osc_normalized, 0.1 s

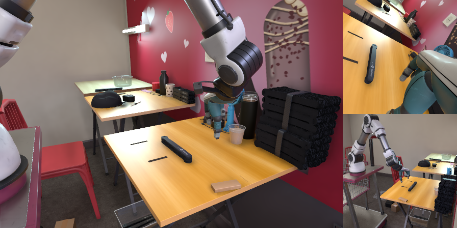R 812 -116 170, 10 11 -99, 38 92 14, 42, tips 15 8 124, 15 85 125, 6 44 74, -10 40 66. Camera 424 -590 399, 45 84 -30, 88 -48 -1

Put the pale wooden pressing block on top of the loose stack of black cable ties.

[0.027, -0.079, -0.074, -0.066, -0.087, 0.042, 0.13, 0.000, 0.000, 0.000, 0.000, 0.000, 0.000, 0.000, 0.000, 0.000, 0.000, 0.000, 0.000]
